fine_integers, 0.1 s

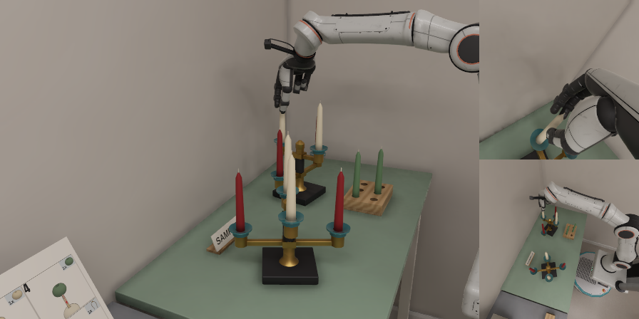R 807 -117 303, 18 4 -98, 59 -81 8, 28, tips 21 42 176, 34 90 178, 9 91 178, -14 57 91, -30 55 81. Base. Camera 112 1088 627, 55 -76 -34, -82 -58 -3
80714,-11679,30271,29484,9728,2878,2784,2125,4180,17639,3405,9047,17788,885,9140,17792,-1421,5707,9101,-3032,5454,8120,0,0,0

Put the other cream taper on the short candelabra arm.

80676,-11664,30291,29488,9727,2880,2836,2111,4195,17639,3403,9057,17787,882,9151,17789,-1421,5713,9330,-3020,5487,8338,-9,-12,0
